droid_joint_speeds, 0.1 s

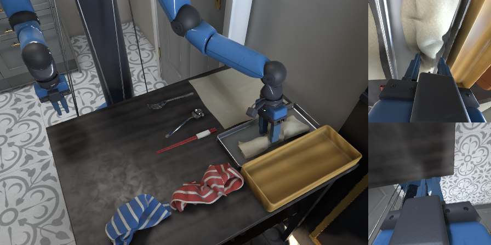R joints -33 0 106 0 -106 2, 376 -27 82, 0 0 -100, 51 -86 0, 14. L joints 56 30 56 7 -73 63, 423 678 44, 22 12 -97, 84 48 26, 44. Torso joints 704. Base. Camera 1026 428 790, -65 -4 -76, -5 100 -1

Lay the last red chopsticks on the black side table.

[0.00, 0.00, 0.00, 0.00, 0.00, 0.00, 0.85, -0.02, -0.09, 0.35, -0.07, -0.32, -0.03, 0.53, 0.000, 0.000, 0.000, 0.00]
